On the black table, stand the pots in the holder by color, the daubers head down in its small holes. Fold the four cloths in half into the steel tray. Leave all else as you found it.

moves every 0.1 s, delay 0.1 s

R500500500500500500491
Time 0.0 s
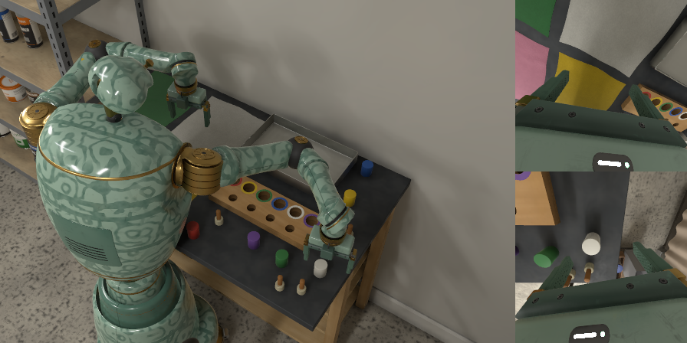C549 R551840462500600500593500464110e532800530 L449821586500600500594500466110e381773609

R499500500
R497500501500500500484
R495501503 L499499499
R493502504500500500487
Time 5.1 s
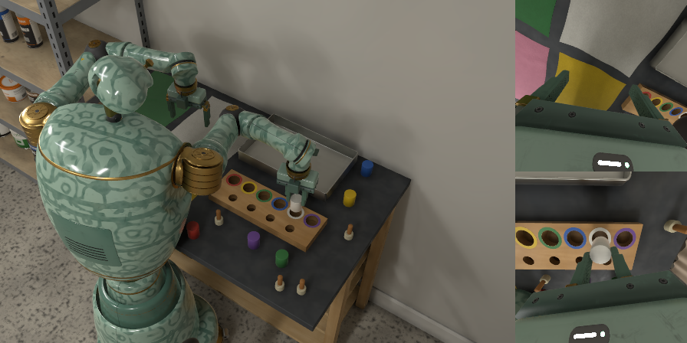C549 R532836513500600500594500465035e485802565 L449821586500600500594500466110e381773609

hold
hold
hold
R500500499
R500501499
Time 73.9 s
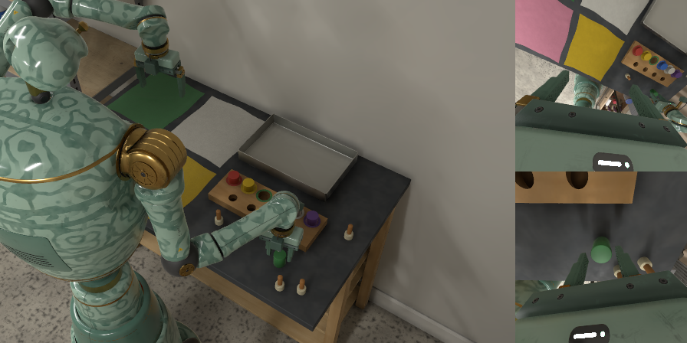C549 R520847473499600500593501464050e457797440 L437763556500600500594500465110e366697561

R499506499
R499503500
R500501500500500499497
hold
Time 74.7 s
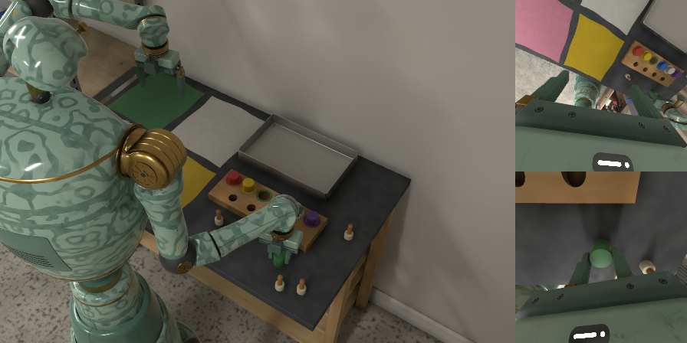C549 R520850473500600500593500464038e455797441 L437763556500600500594500465110e366697561

R500500500500500500484
hold
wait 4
R500498500
R500497500
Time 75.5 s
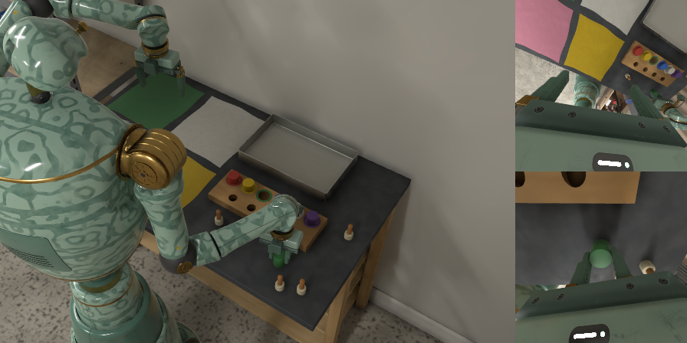C549 R520850473500600500593500464035e455797441 L437763556500600500594500465110e366697561

R500495500e503499495
R500493499
R500490499
R499488499
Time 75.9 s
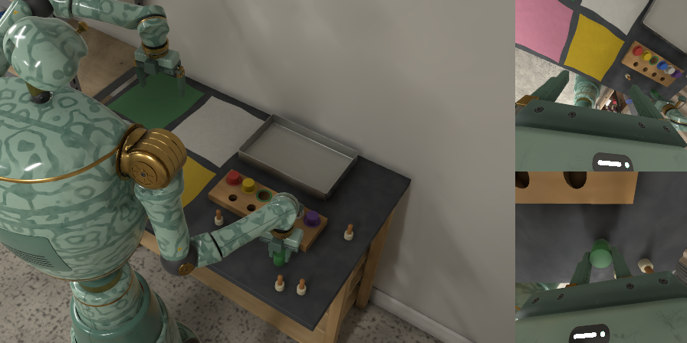C549 R521848473500600500593500464035e456797440 L437763556500600500594500465110e366697561

R500485500
R500481500
R500474501
R499471504e518495485
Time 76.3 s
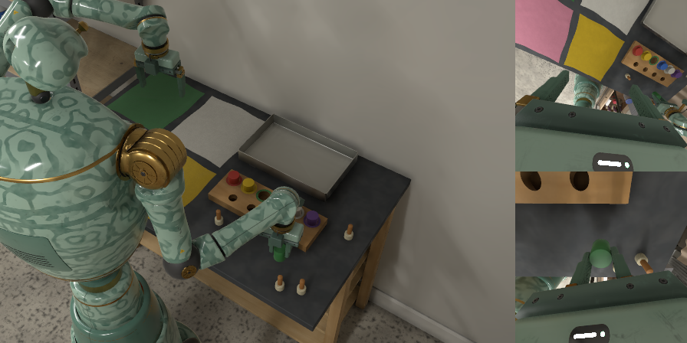C549 R520841473500600500593500464035e458796437 L437763556500600500594500465110e366697561

R497476514e520496491
R495484525500498500500
R494492531500497500500
R494496534500497500500
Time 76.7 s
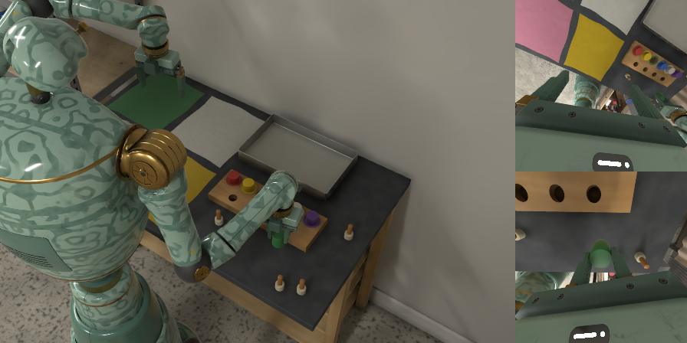C549 R519832480501600500594499466035e465795434 L438763556500600500594500465110e366697561

R492499534500497500500
R492499534500496500500
R492499534e506500522
R493499534501497500500e506499522
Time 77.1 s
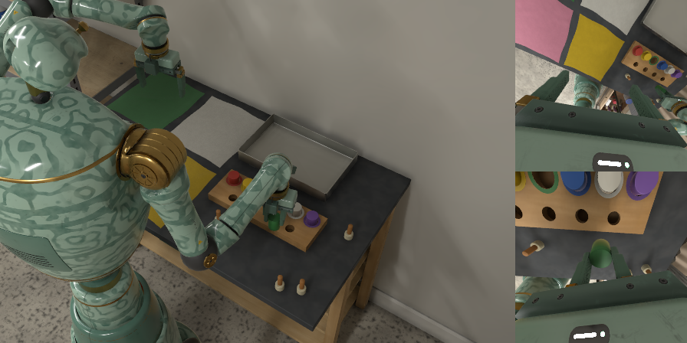C549 R516832495500600499596500471035e468795443 L437763556500600500594500465110e366697561

R493500534501496500500
R493500534500496500500
R493499534500497500500
R493498534501497500500
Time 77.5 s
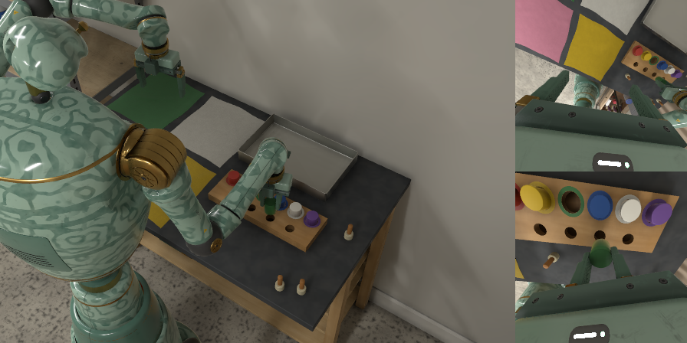C549 R514832509500600499597500475035e470795453 L437763556500600500594500465110e366697561

R493499534501497500500e500496526
R493500533500497500500e500496526
R493503531500497499500e496496526
R494507528501497499500e492496524
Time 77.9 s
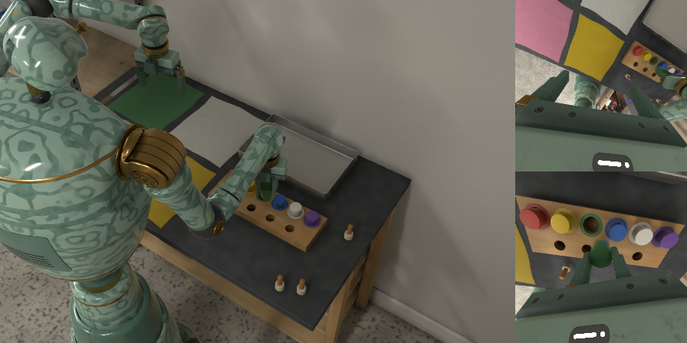C549 R511832523500600499598500479035e471793464 L437763556500600500594500465110e366697561

R495512519
R497516510
R499515504
R499511503
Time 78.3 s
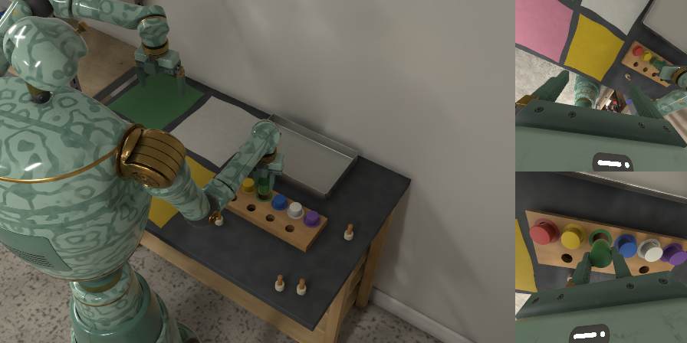C549 R509838530500600500598500481035e467792472 L437763556500600500594500465110e366697561

hold
R499502500
R500500499
hold
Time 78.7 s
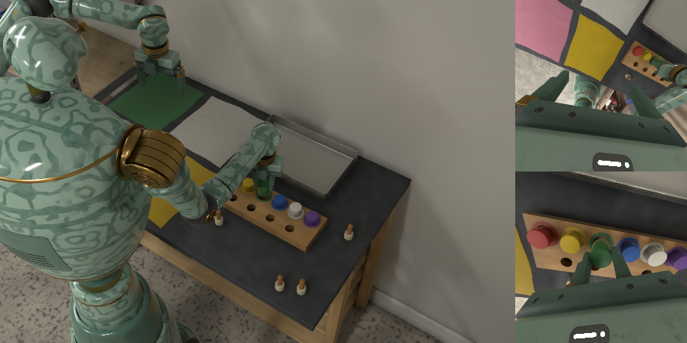C549 R509840531500600500598500481035e465792474 L437763556500600500594500465110e366697561

hold
R500501499
R500502499
R500503499
R500503499
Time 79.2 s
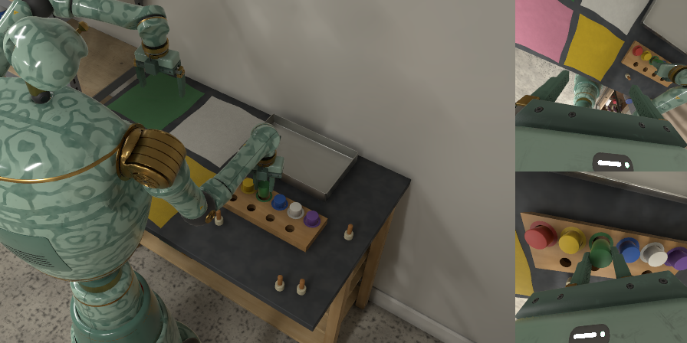C549 R510841531500600500598500481035e465792474 L437763556500600500594500465110e366697561

R500504499
R500505499
R500505500
R500505500
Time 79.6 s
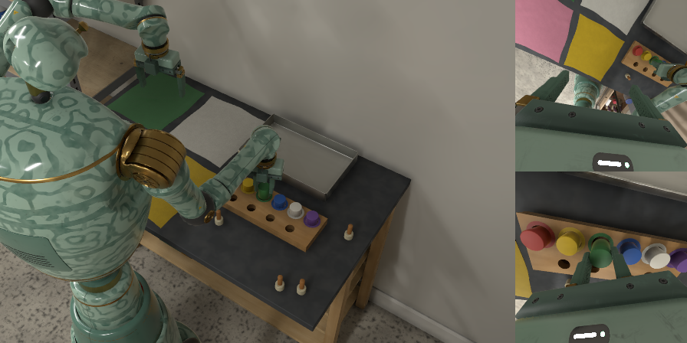C549 R510843531500600500598500481035e465792474 L437763556500600500594500465110e366697561

R500505500
R499505500
R500505500
R500505499
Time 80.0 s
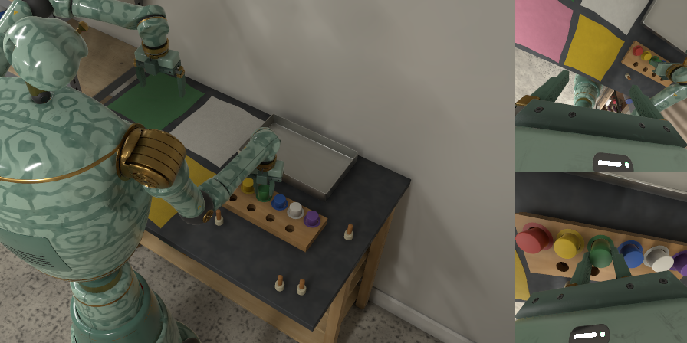C549 R510845531500600500598500481035e464792475 L437763556500600500594500465110e366697561

R500505499
R499506499
R500506500
R500505500
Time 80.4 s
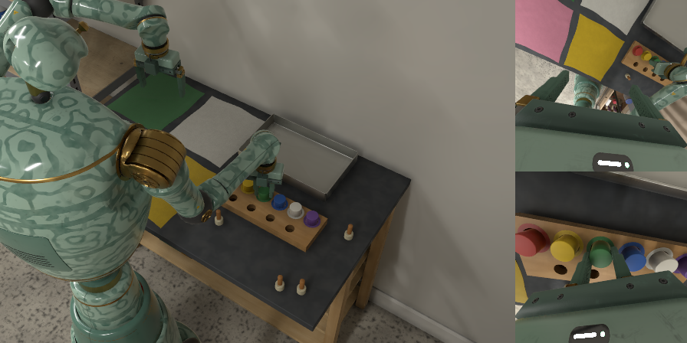C549 R510848531500600500598500481035e463792475 L437763556500600500594500465110e366697561

R500499500
hold
hold
hold
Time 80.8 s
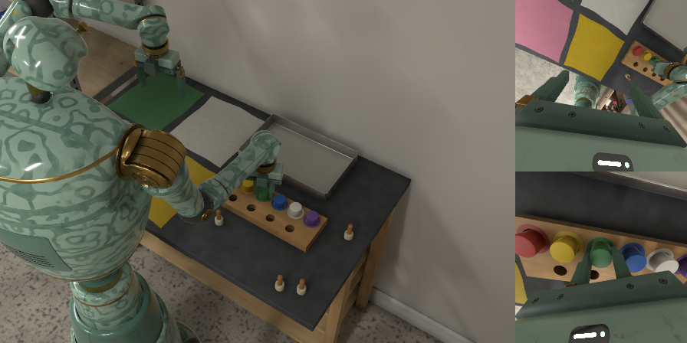C549 R510848531500600500598500481035e463792475 L438763556500600500594500465110e366697561

hold
hold
R500500499500500500510
R500500499500500500507
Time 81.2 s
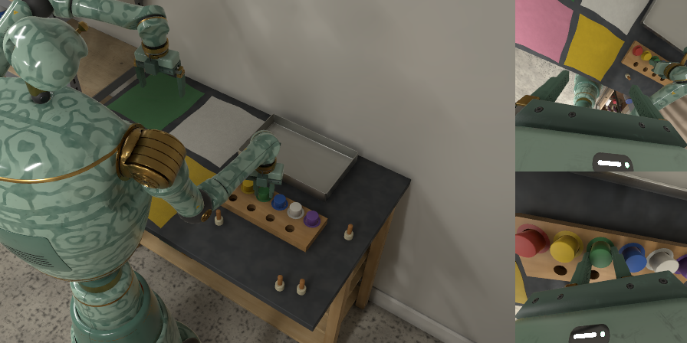C549 R510848531500600500598500481036e463792475 L437763556500600500594500465110e366697561

hold
R499493500
R499484500
R500475500
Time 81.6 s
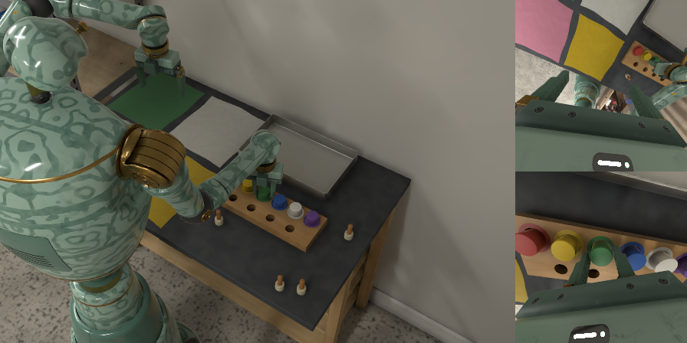C549 R510846531500600500598500481042e463792475 L437763556500600500594500465110e366697561

R499470499
R489471493e507503487
R477476485e502507477
R467486479
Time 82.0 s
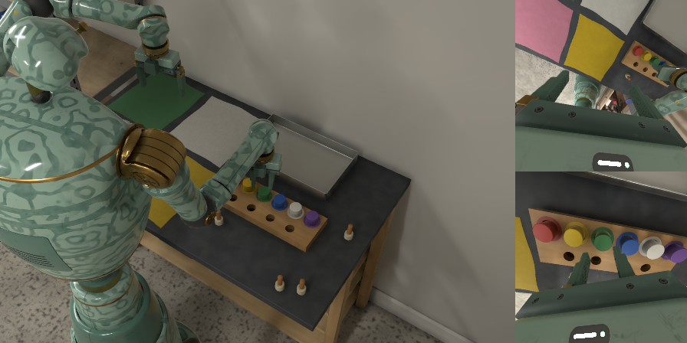C549 R507835529501600500598499481042e465792472 L438763556500600500594500465110e366697561

R462494477
R460499476
R460500476499500501500e480506470
R461501476e481504470
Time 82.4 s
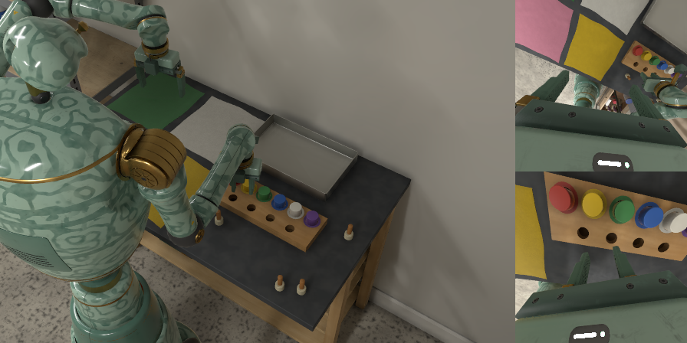C549 R491832520501600501598499481042e458796460 L437763556500600500594500465110e366697561

R463501477e480502473
R475501484e490501480
R489501493e507500487
R498502498e517499492
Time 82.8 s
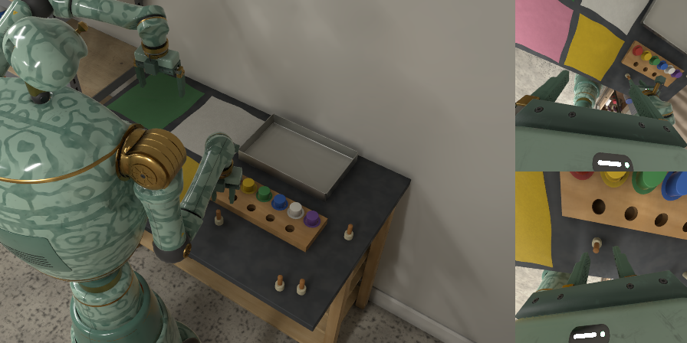C549 R479832512501600500598499481042e451797449 L437763556500600500594500465110e366697561

R494505496e500500493
R487510492500500501500
R486512492
R491513495
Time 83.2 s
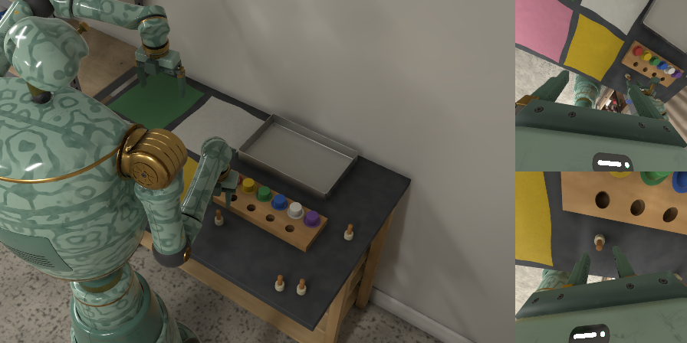C549 R476835510500600500598500481042e451797446 L438763556500600500594500465110e366697561

R497509498
R499504499
hold
hold
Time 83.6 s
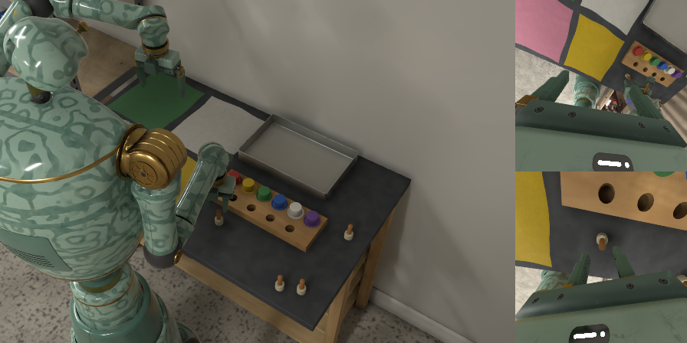C549 R474838510500600500598500481042e445797445 L438763556500600500594500465110e366697561

R500503500500500500497e501500499
R502508500500500500492e501500498
R503513500e499500498
R502515499500500500496e500500497
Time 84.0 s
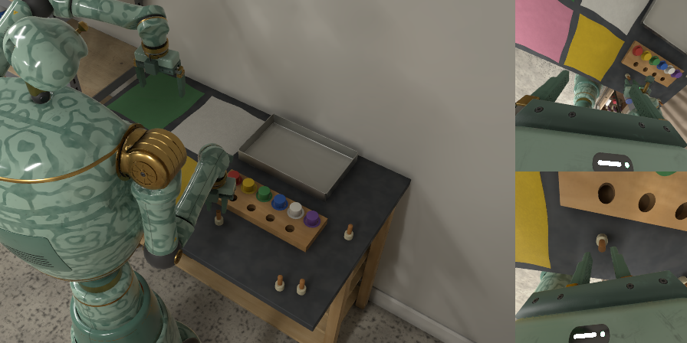C549 R475841510500600500598500481034e446797445 L437763556500600500594500465110e366697561

R500515499e501500497
R500514499e501500497
R500511500e499500498
R500507500
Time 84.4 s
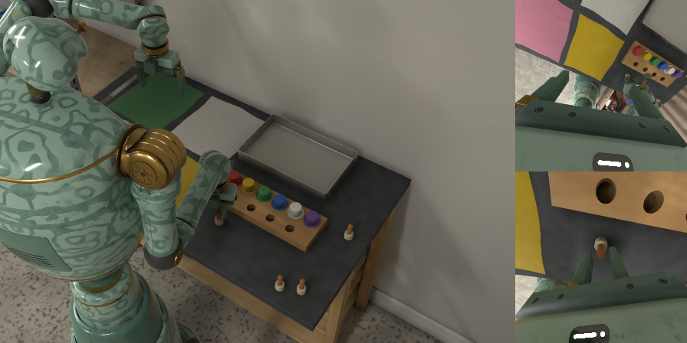C549 R475847510500600499598500481030e446797444 L437763556500600500594500465110e366697561

R500503500
R500501500501500500497
hold
R500500500500500500490
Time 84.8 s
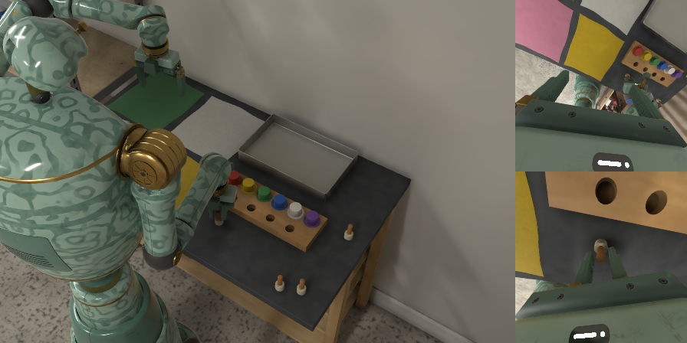C549 R475848510500600500598500481027e445797444 L437763556500600500594500465110e366697561

hold
hold
hold
R500499499500500500489
hold
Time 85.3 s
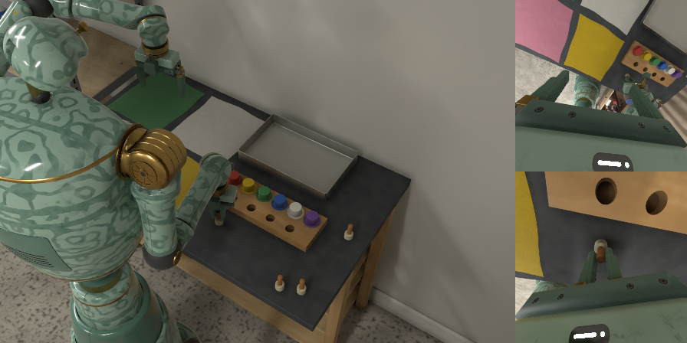C549 R475849510500600500598500481017e445797444 L437763556500600500594500465110e366697561

hold
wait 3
R500498500
R500495500
R500492500
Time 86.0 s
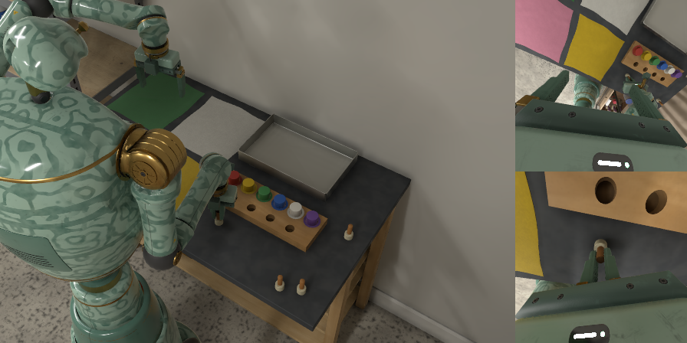C549 R475848510500600500598500481013e445797444 L437763556500600500594500465110e366697561

R500489500
R500483500
R500478501
R503476506500501500500e521500504
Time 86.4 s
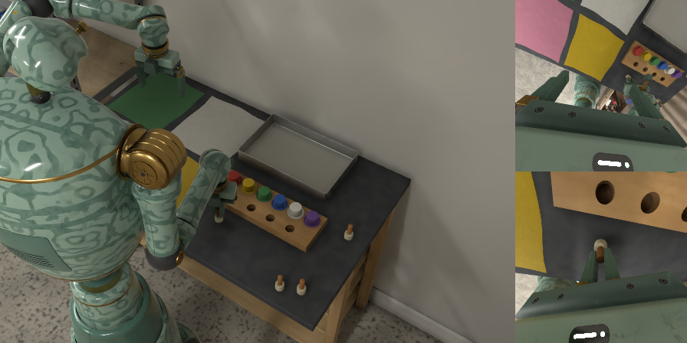C549 R475843510500600500598500481013e447797443 L437763556500600500594500465110e366697561

R507478512e526500511
R511486521500502500500e521500521
R514494527500504500500e514500529
R515499529500504500500e509498531
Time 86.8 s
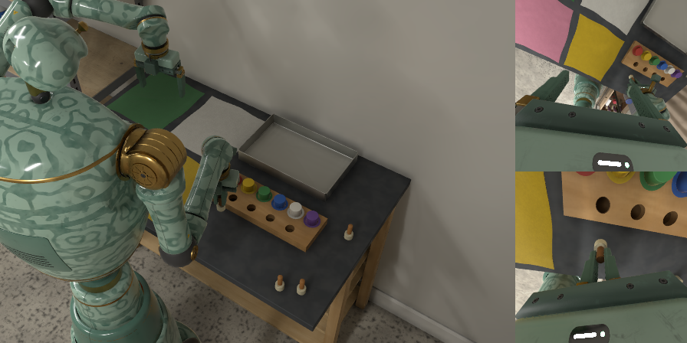C549 R478835514500600500598500480013e456797448 L437763556500600500594500465110e366697561

R514500527500504500500e505497529
R511502522501503500500e501497524
R509505517501502499500
R505508511
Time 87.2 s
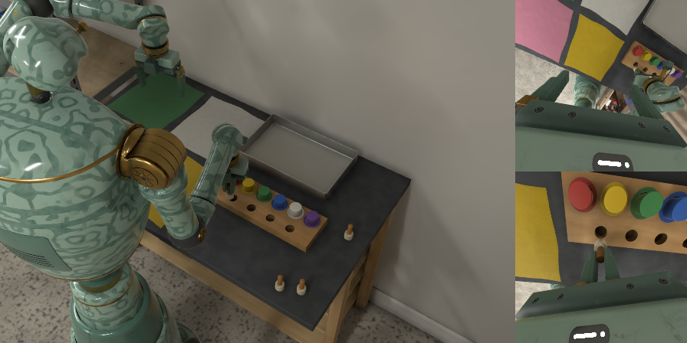C549 R484835526499600500597500474013e459796460 L437763556500600500594500465110e366697561

R502508506
R501505501
hold
hold
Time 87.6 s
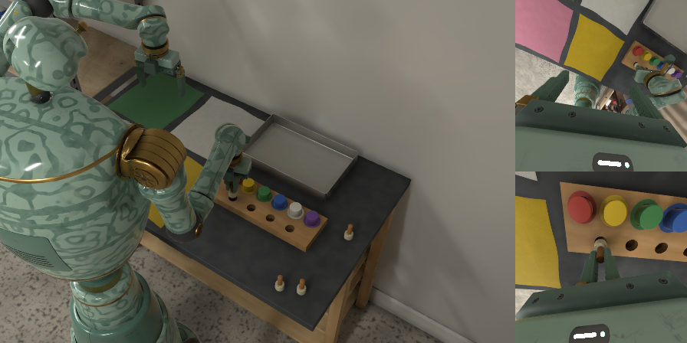C549 R485838529500600500596500473013e457796463 L437763556500600500594500465110e366697561

hold
R499501500
R500502500
R500503500
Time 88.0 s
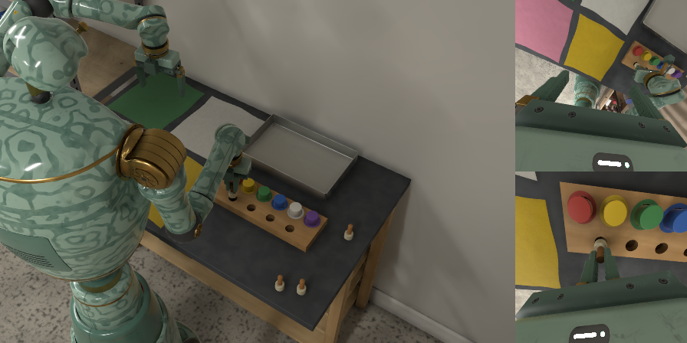C549 R485839529500600500596500473013e457796463 L437763556500600500594500465110e366697561

R500503500
R500503500
R500504499
R500505499
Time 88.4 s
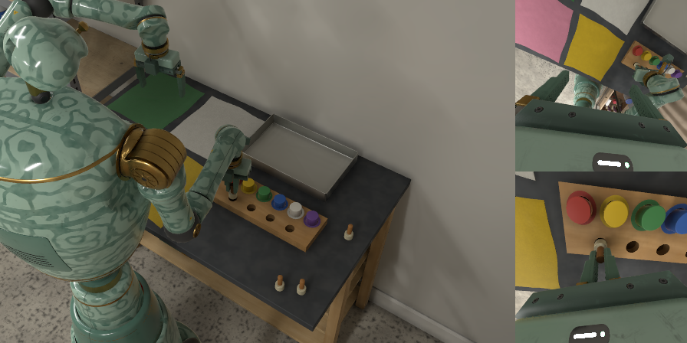C549 R485840529500600500596500473013e456796463 L437763556500600500594500465110e366697561

R499505499
R499504500
R499504500
R500505500
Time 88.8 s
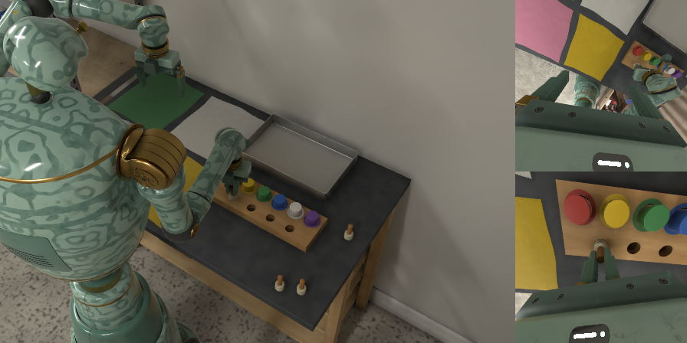C549 R485842529500600500596500473013e454796463 L437763556500600500594500465110e366697561

R500505500
R500505500
R500504500
R500504499
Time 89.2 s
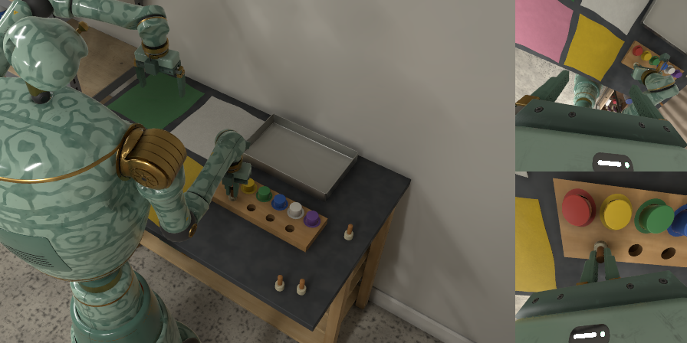C549 R485845529500600500596500473013e453796464 L437763556500600500594500465110e366697561

R500505499
R500505500
R500505500
R500500500
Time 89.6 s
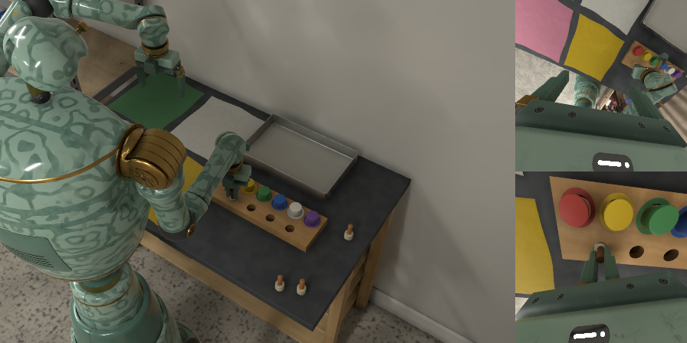C549 R485847529500600500596500473013e452796464 L437763556500600500594500465110e366697561

hold
hold
hold
hold
hold
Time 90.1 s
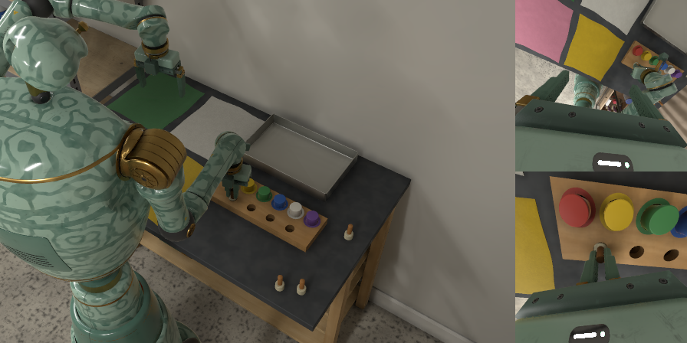C549 R485847529500600500596500473013e452796464 L437763556500600500594500465110e366697561

R500500500500500500517
hold
hold
hold
